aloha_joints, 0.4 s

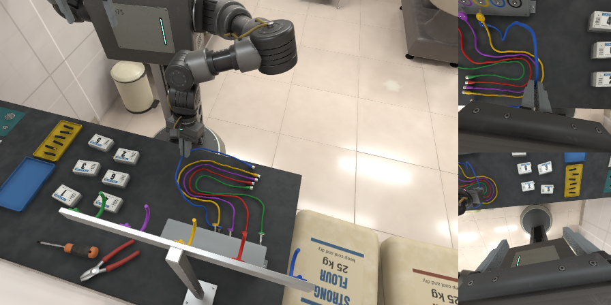R joints 161 10 -102 107 -62 66 -162, 314 -42 466, 0 0 -100, 0 -100 0, 110. L joints 113 33 -112 128 -69 -8 -17, 486 212 138, 29 -4 -96, -32 -95 -6, 5. Torso joints 732. Base. Camera 953 410 879, -55 -6 -83, -14 99 2
[1.966, 0.583, -1.961, 2.239, -1.212, -0.142, -0.289, 0.05, 2.804, 0.168, -1.780, 1.870, -1.078, 1.154, -2.831, 1.00, 0.732, 0.000, 0.000, 0.000]

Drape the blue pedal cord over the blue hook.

[2.109, 0.687, -1.937, 2.226, -1.209, -0.162, -0.135, 0.00, 2.803, 0.169, -1.778, 1.872, -1.077, 1.152, -2.828, 1.00, 0.733, 0.000, 0.000, 0.001]
